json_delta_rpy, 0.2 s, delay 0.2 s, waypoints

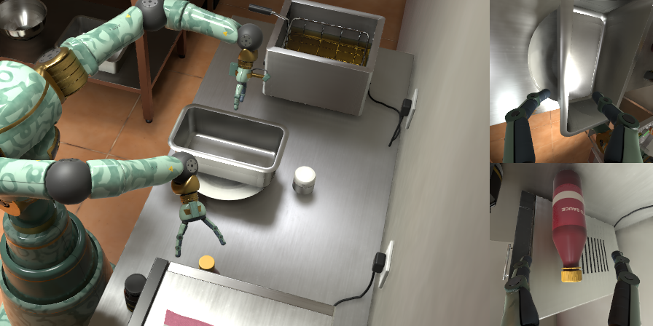R 514 -5 175, 56 -52 -64, 68 73 0, 83, tips 0 -50 96, 0 49 97. L 378 422 160, 9 -39 -91, 19 -89 40, 45, tips 0 28 97, 0 -28 97. Camera 885 -629 1365, -26 57 -78, 88 47 5

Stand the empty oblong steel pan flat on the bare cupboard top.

{"right": {"position": {"x": 4.7, "y": -8.9, "z": -10.0}}, "left": {"position": {"x": 0.0, "y": 0.0, "z": -20.0}, "rotation": {"roll": 0.1, "pitch": -0.1, "yaw": -0.1}, "grip": 0.43, "thumb": {"thumb_x": 0.0, "thumb_y": -5.0, "thumb_z": 0.0}, "index": {"index_x": 0.0, "index_y": 5.0, "index_z": 0.0}}}
